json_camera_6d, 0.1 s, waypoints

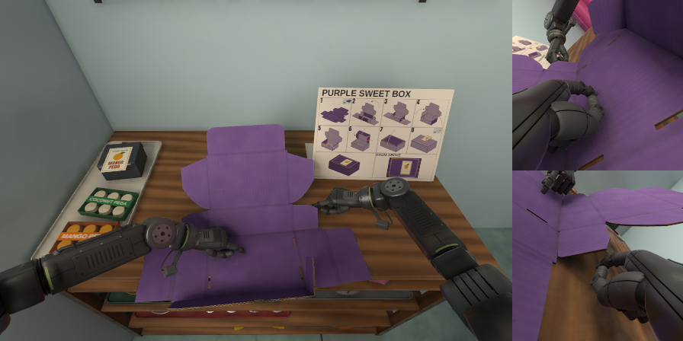R 218 130 749, -35 58 74, -89 -44 -7, 0, tips 28 66 80, 24 92 102, 4 33 54, -8 31 49, -18 32 46. L -89 230 664, 22 64 74, -95 31 1, 0, tips 27 -66 79, 25 -96 100, 5 -34 54, -8 -31 50, -18 -31 46. Base. Camera 1471, 0 -69 -72
{"right": {"position": [0.218, 0.130, 0.749], "rotation": [-0.289, 0.686, -0.668, -0.893, -0.445, -0.070], "gripper": 0.000, "thumb": [0.028, 0.066, 0.080], "index": [0.024, 0.092, 0.102], "middle": [0.004, 0.033, 0.054], "ring": [-0.008, 0.031, 0.049], "little": [-0.018, 0.032, 0.046]}, "left": {"position": [-0.089, 0.230, 0.664], "rotation": [0.226, 0.700, -0.677, -0.949, 0.315, 0.008], "gripper": 0.000, "thumb": [0.027, -0.066, 0.079], "index": [0.025, -0.096, 0.100], "middle": [0.005, -0.034, 0.054], "ring": [-0.008, -0.031, 0.050], "little": [-0.018, -0.031, 0.046]}, "base": [0.000, 0.000, 0.000]}

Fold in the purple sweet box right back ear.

{"right": {"position": [0.208, 0.160, 0.693], "rotation": [-0.289, 0.686, -0.668, -0.893, -0.445, -0.069], "gripper": 0.000, "thumb": [0.028, 0.066, 0.079], "index": [0.024, 0.092, 0.102], "middle": [0.004, 0.033, 0.055], "ring": [-0.008, 0.031, 0.050], "little": [-0.019, 0.032, 0.045]}, "left": {"position": [-0.092, 0.241, 0.670], "rotation": [0.222, 0.704, -0.675, -0.961, 0.276, -0.028], "gripper": 0.000, "thumb": [0.027, -0.066, 0.079], "index": [0.024, -0.063, 0.106], "middle": [0.005, -0.033, 0.055], "ring": [-0.008, -0.031, 0.050], "little": [-0.018, -0.031, 0.046]}, "base": [0.000, 0.000, 0.000]}
